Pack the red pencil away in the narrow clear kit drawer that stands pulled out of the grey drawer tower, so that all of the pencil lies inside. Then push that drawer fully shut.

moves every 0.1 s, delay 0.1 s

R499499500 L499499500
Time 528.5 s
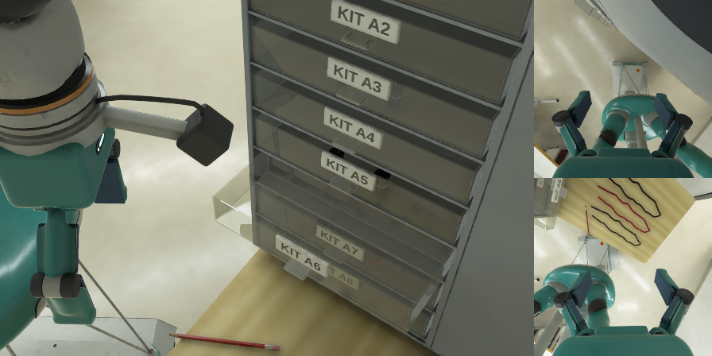C545 R468589319500600500497500400096e407566334 L486595438500600500497500400096e425569460

R499505503
R499515508500500500492
R498527514
R497538520500501499486
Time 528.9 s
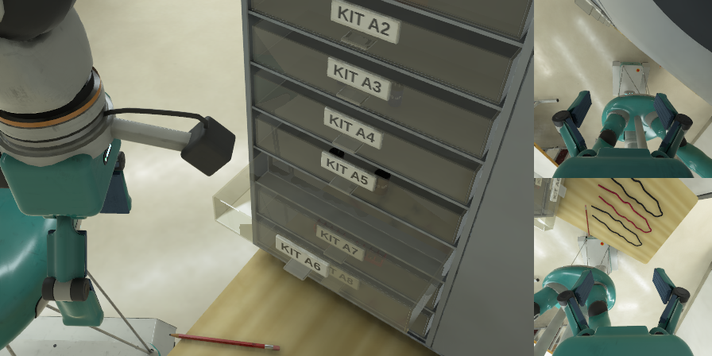C545 R468596323500600500497500400088e402564334 L486595438500600500497500400096e425569460

R497543522500501498500
R497545522500501498484
R498545523500501498500
R498545523500501498484
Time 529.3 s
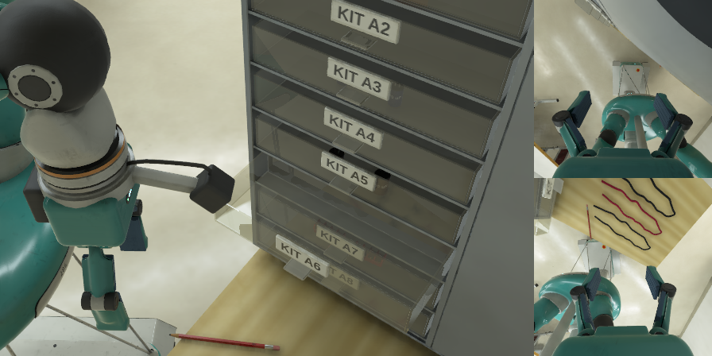C545 R467617333503600499495499400067e394562333 L486595438500600500497500400096e425569460

R498545523500502498500
R498545523500502498484
R498545523501502498500
R499545522501502497485
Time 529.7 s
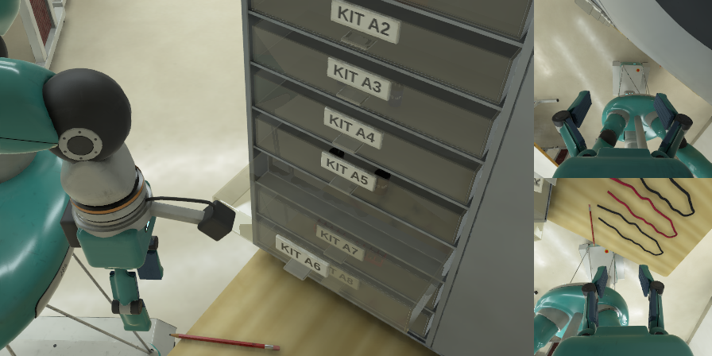C545 R467638343505600499492500400046e395562334 L486595438500600500497500400096e425569460

R500544522500501497500
R500545523500501498487
R501545523500502498500
R502545522500502497500
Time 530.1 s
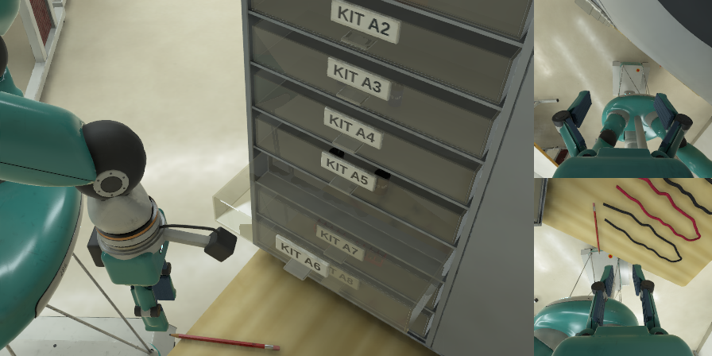C545 R467659353508600499489499401028e403564336 L486595438500600500497500400096e425569460

R503545522500502497500
R504545522500502497500
R506544522
R507544522500501498500
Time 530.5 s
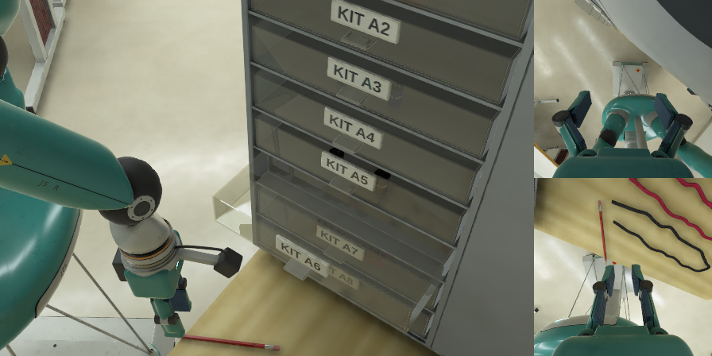C545 R469680363512599498487500401028e419570341 L486595438500600500497500400096e425569460

R509544522
R511542521500501498500
R511535517
R510524511
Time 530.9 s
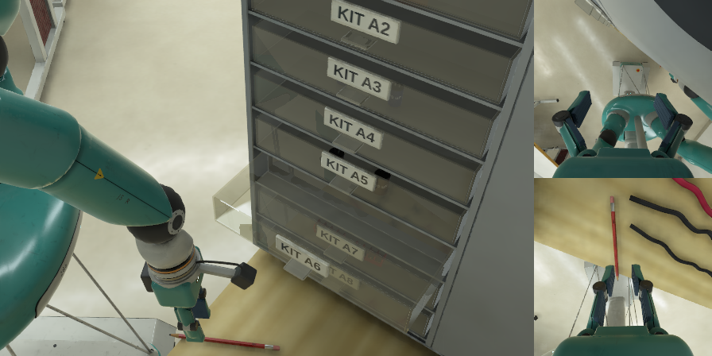C545 R474699372513599498485500401028e435581348 L486595438500600500497500400096e425569460

R507512506 L499498500
R503503502
hold
hold
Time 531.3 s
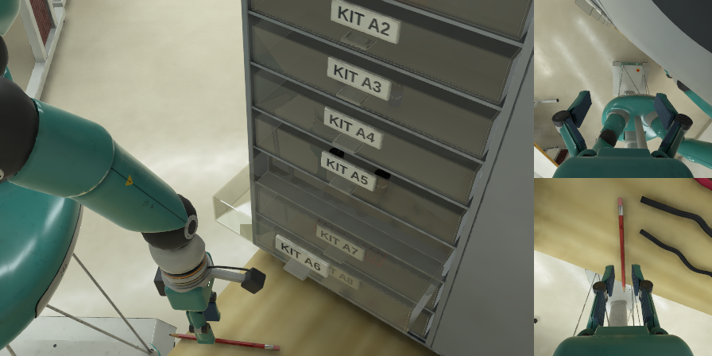C545 R476703374514599498485500401028e438584349 L486595438500600500497500400096e425569460

hold
hold
R499498500
R499497500
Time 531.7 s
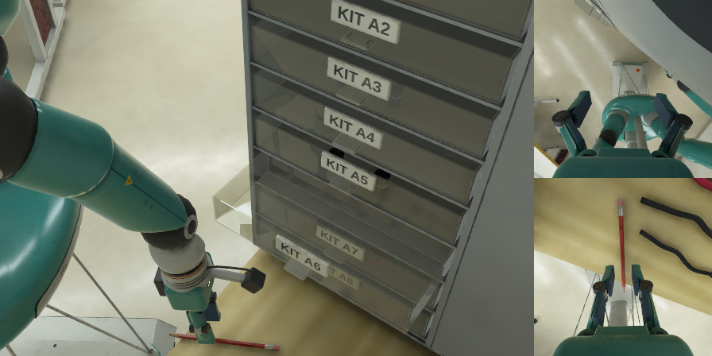C545 R475702374514599498485500401028e438584349 L486595438500600500497500400096e425569460

hold
hold
R500500500
R501505500
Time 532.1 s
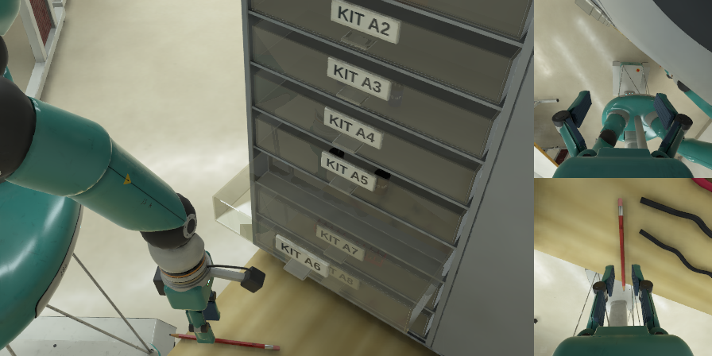C545 R475702374514599498485500401028e438584349 L486595438500600500497500400096e425569460

R502511500
R502514500
R502514499
R502510499
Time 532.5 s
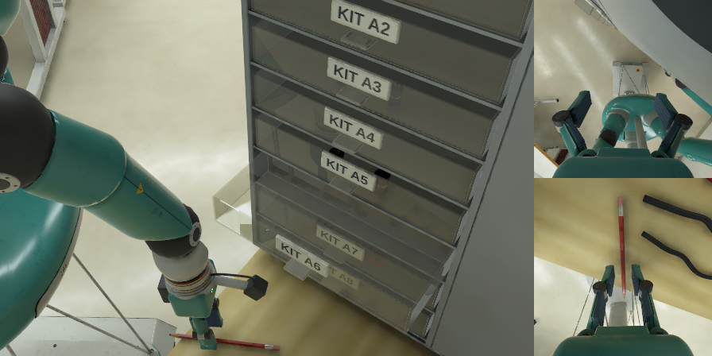C545 R477708374514599498485500401028e442589350 L486595438500600500497500400096e425569460

R501506500
hold
R499500500
hold
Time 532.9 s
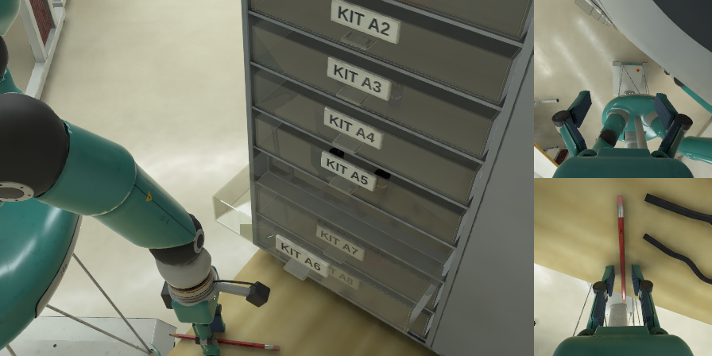C545 R477710374514599498485500401028e443590350 L486595438500600500497500400096e425569460

R499499500500500500472
hold
hold
R500498500
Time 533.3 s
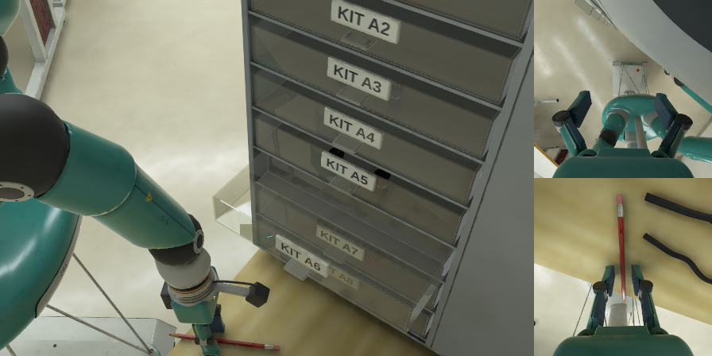C545 R477711374514599498485500401022e443590350 L486595438500600500497500400096e425569460

hold
hold
hold
hold
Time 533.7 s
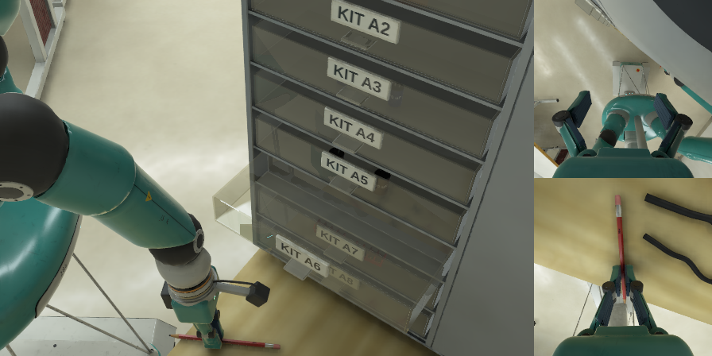C545 R477710374514599498485500401006e443590350 L486595438500600500497500400096e425569460

hold
hold
R499491500
R498481500
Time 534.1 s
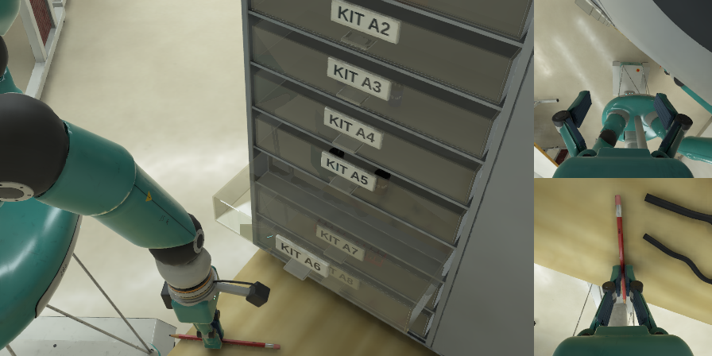C545 R477709374514599498485500401006e442589350 L486595438500600500497500400096e425569460

R497469498500501500500
R497460496501503500500
R498453495502505500500
R498449495502506499500
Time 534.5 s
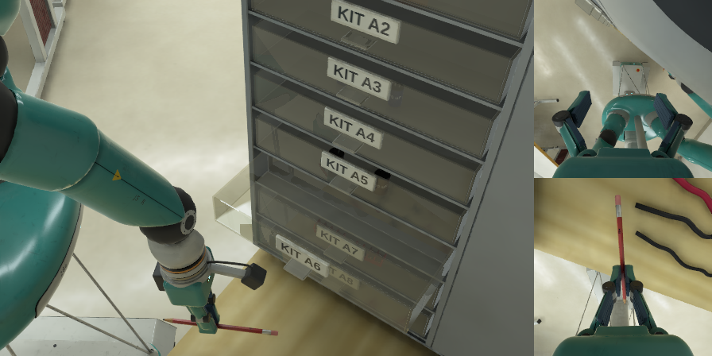C545 R476693372514599499481501402006e432578347 L486595438500600500497500400096e425569460

R500448496503508499500
R502448496503510499500
R503448496504512499500
R504448497504513499500
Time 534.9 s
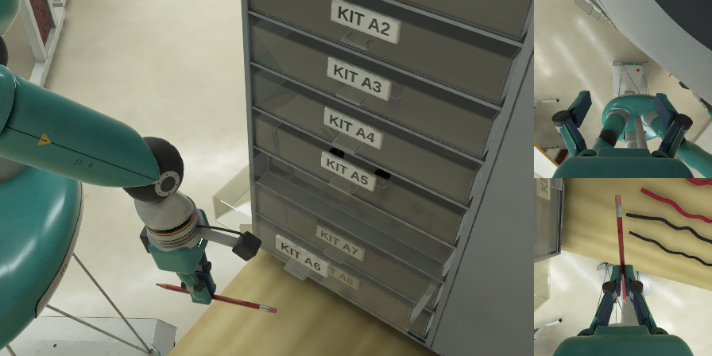C545 R477670370517599501467507406006e416568344 L486595438500600500497500400096e425569460

R506449499504513499500
R510450502504512499500
R517455509503512498500
R523463517503511498500
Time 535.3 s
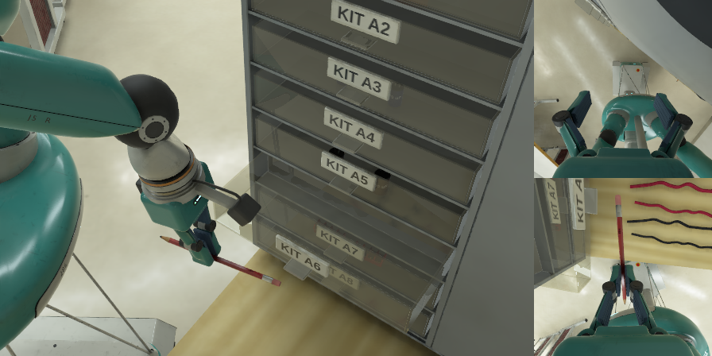C545 R481648372519598504450513414006e409564343 L486595438500600500497500400096e425569460

R530477525503509499500
R535489531502507499500
R533498530501505499500
R527501527501503499500
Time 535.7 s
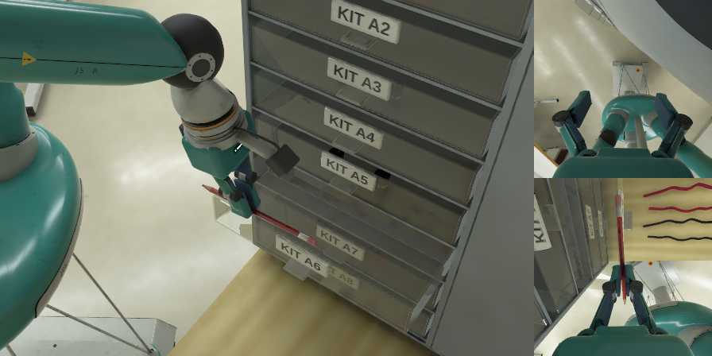C545 R495642384520598505441516421006e419568352 L486595438500600500497500400096e425569460

R521501521
R515501515
R508501508
hold
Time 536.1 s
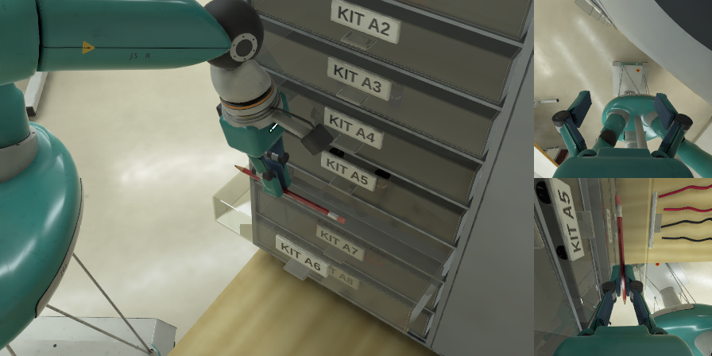C545 R502643391521598505440517421006e426572357 L486595438500600500497500400096e425569460

hold
R499498499
R500500500
R502508500
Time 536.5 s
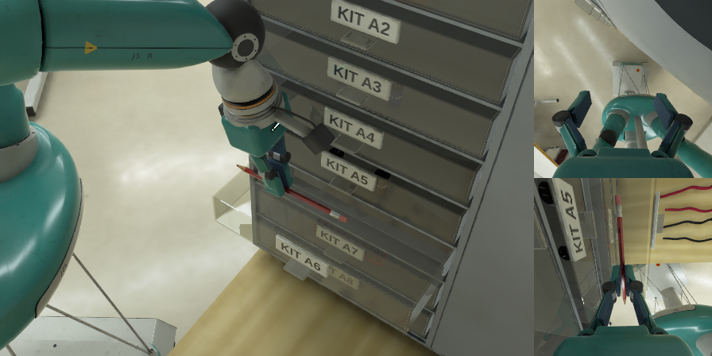C545 R502643391521598505441517421006e426572357 L486595438500600500497500400096e425569460

R504517500
R505523501
R505525502
R505524501
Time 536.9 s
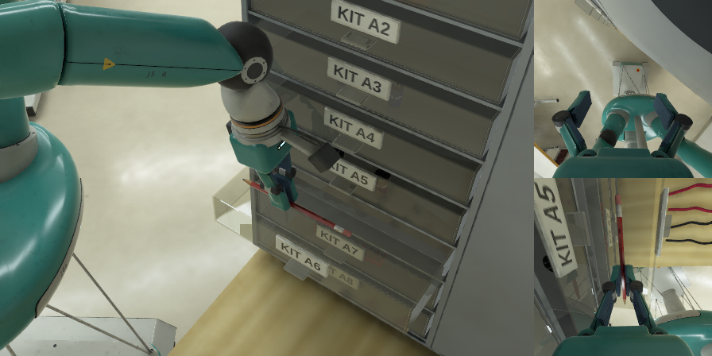C545 R505653391521598505440517421006e430575358 L486595438500600500497500400096e425569460

R504522501
R503516501
R501509501500500500514
R500503500
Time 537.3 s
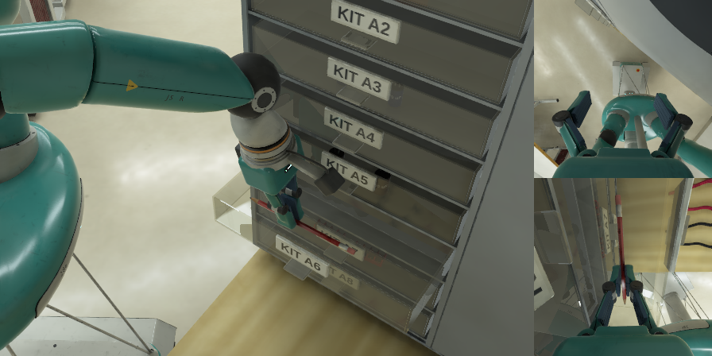C545 R506661391521598505440517421006e433578359 L486595438500600500497500400096e425569460

hold
hold
hold
hold
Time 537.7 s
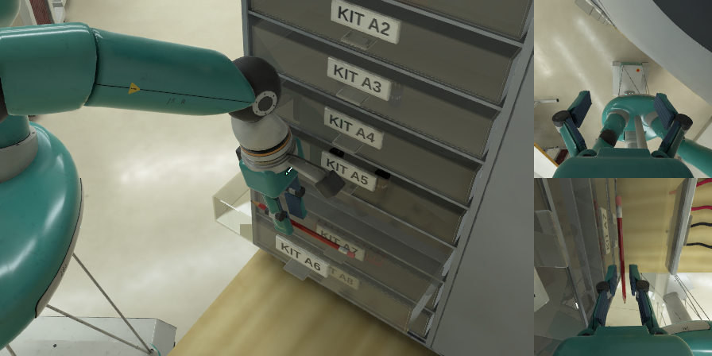C545 R506661391521598505440517421020e434578359 L486595438500600500497500400096e425569460

hold
hold
R497487500
R494474499
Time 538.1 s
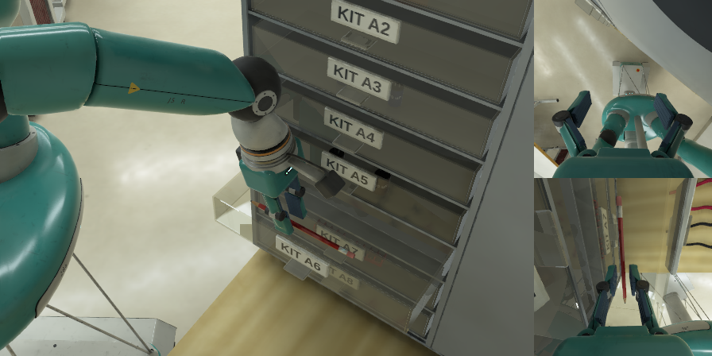C545 R506659391521598505440517422020e433577359 L486595438500600500497500400096e425569460

R492464497
R491462492500500500493
R491468481501500499500
R492478470503500499487
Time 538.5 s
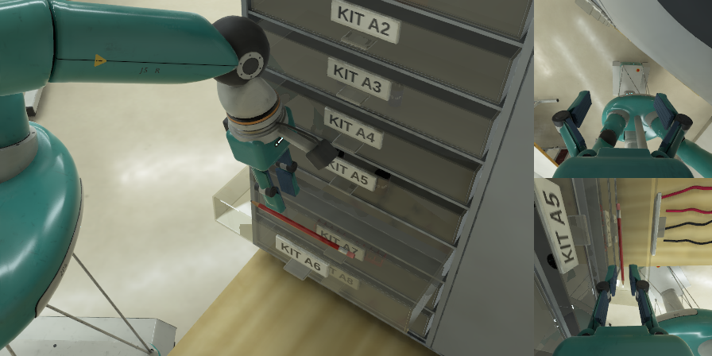C545 R502644387522597506441518422013e425571355 L486595439500600500497500400096e425569460

R493489461505500498500
R495496457507500497494
R495500456509499496500
R496505458510499495500
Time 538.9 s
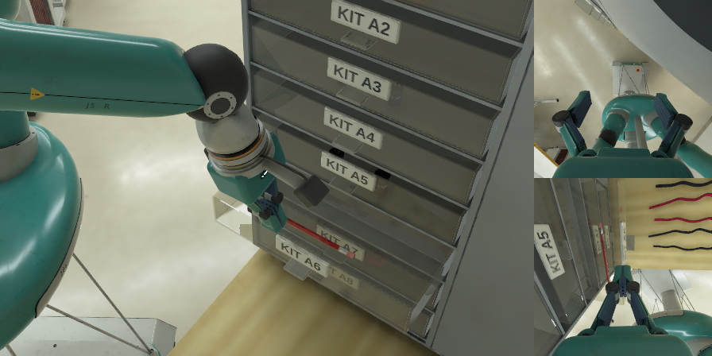C545 R500642369526595516442529424000e417568342 L486595438500600500497500400096e425569460

R497515466510500495500
R499526476510499495500
R502534491509499495500
R505537502507500496500
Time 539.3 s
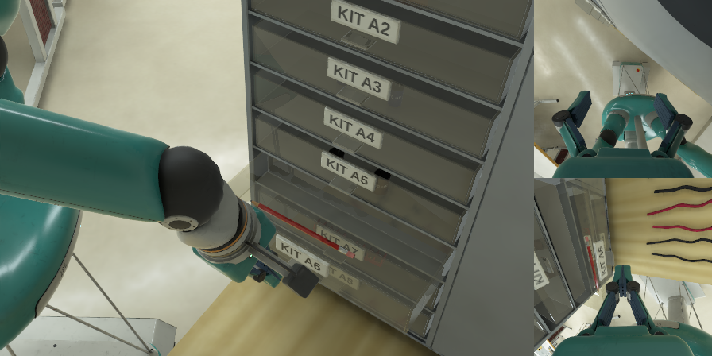C545 R500653358534589531446545429000e415570334 L486595438500600500497500400096e425569460

R507529509505500498500
R508517511503500498500
R505507508
hold
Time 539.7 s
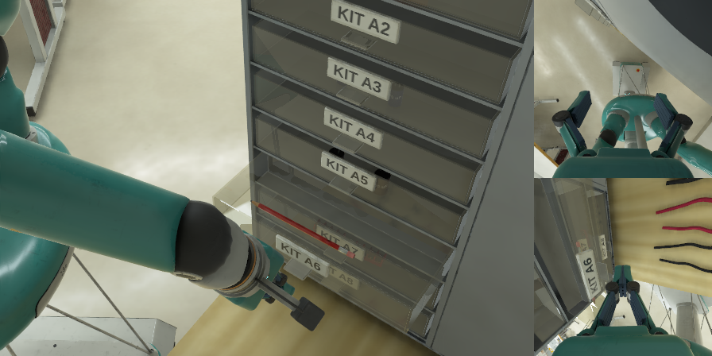C545 R503663362536586535447550431000e421574333 L486595438500600500497500400096e425569460

hold
hold
R503499505
R506499510
R509499512
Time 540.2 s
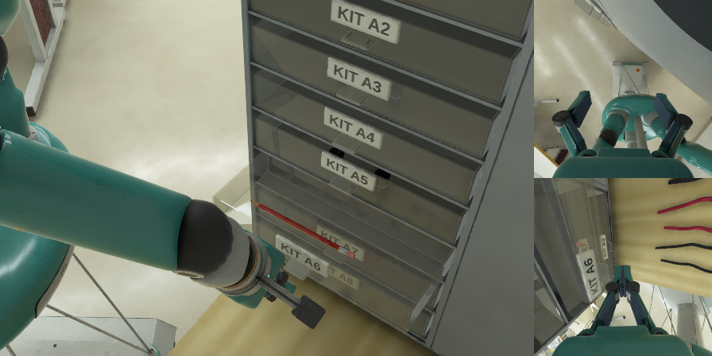C545 R504663363536586535447550431000e423575334 L486595438500600500497500400096e425569460

R510499514
R513499518
R516499522
R517498523
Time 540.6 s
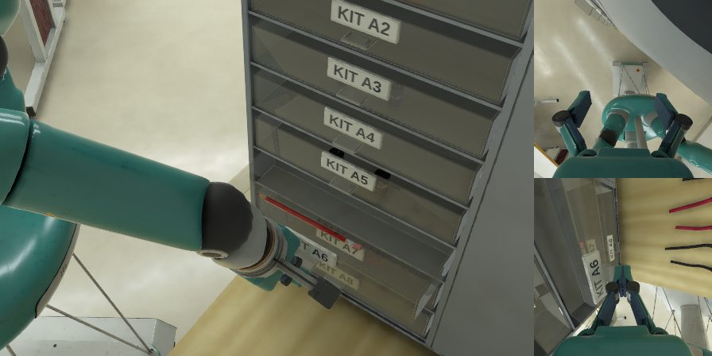C545 R509663370536587535447550431000e428577339 L486595438500600500497500400096e425569460

R516498522
R514498520
R512498518
R510499514
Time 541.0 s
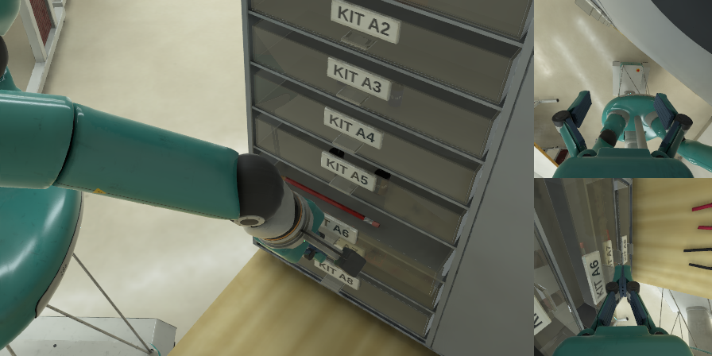C545 R516663380536587535447550431000e434580344 L486595438500600500497500400096e425569460

R507499510
R505498507
R503498505
R502498503
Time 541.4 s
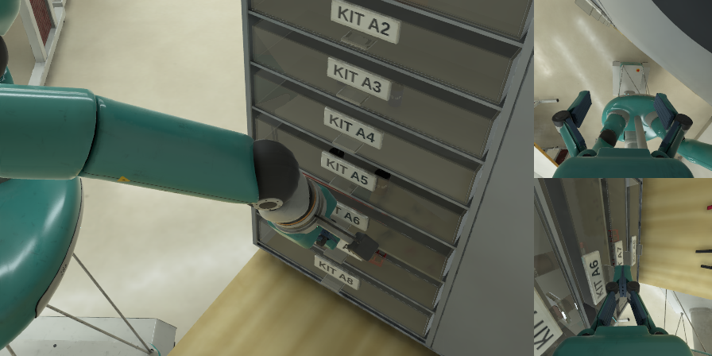C545 R520663384536587535447550431000e436582347 L486595438500600500497500400096e425569460

R501499502
R501499502
R501498503
hold
hold
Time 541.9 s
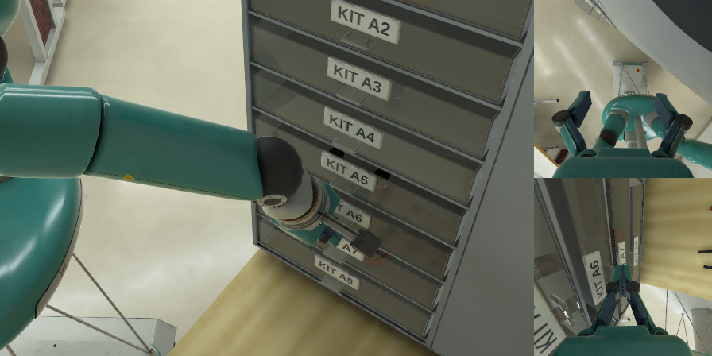C545 R520663384536587535447550431000e436582347 L486595438500600500497500400096e425569460

R494498494
R487497484500500500540
R480494474500500500540
R477490469500500500540
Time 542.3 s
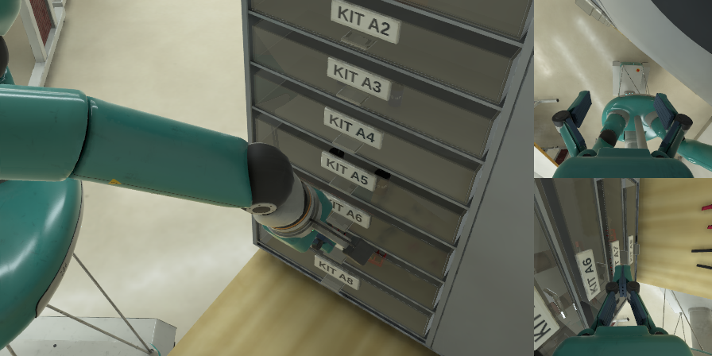C545 R515662378536586535447550431001e432579343 L486595438500600500497500400096e425569460

R476485470500500500540
R478482473500500500540
R483484478500499501540
R488488484500499501540
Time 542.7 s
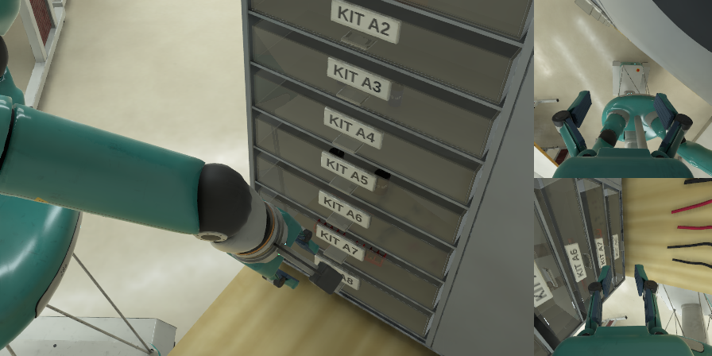C545 R506655366536586535448550431052e421573336 L486595438500600500497500400096e425569460

R494493492500500501540
R498497498500500500530
hold
hold
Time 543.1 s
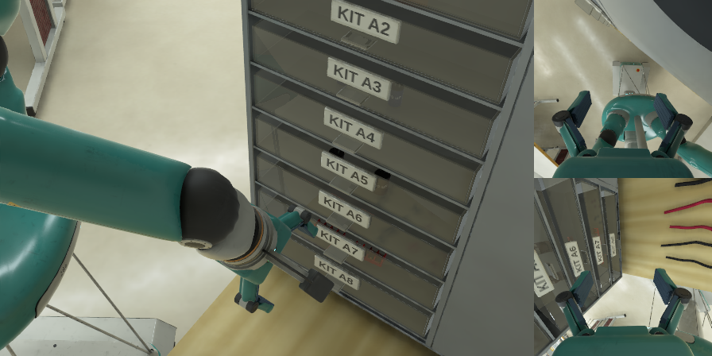C545 R504654364536586536448550431096e419572335 L486595438500600500497500400096e425569460

hold
hold
hold
hold
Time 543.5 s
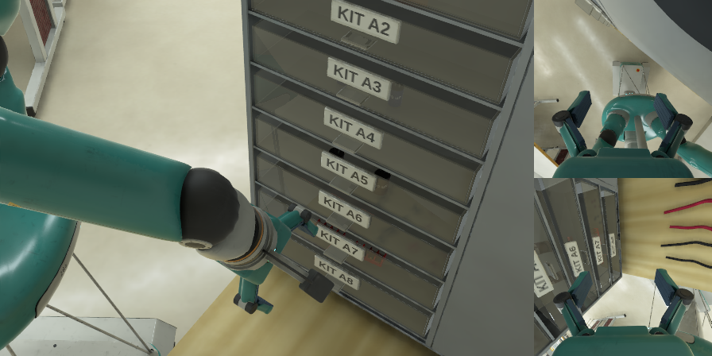C545 R504654364536586535448550431096e419572335 L486595438500600500497500400096e425569460

hold
hold
hold
hold
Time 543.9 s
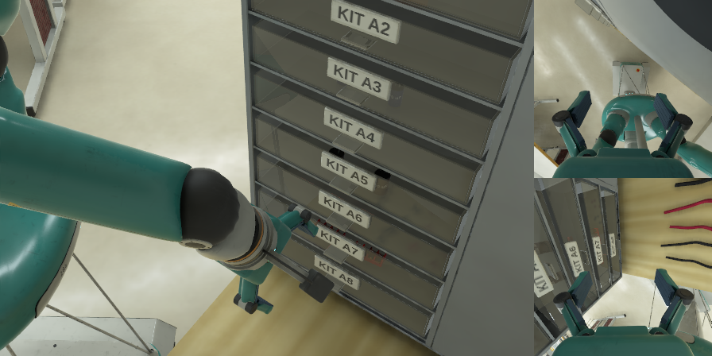C545 R504654364536586535448550431096e419572335 L486595438500600500497500400096e425569460

done
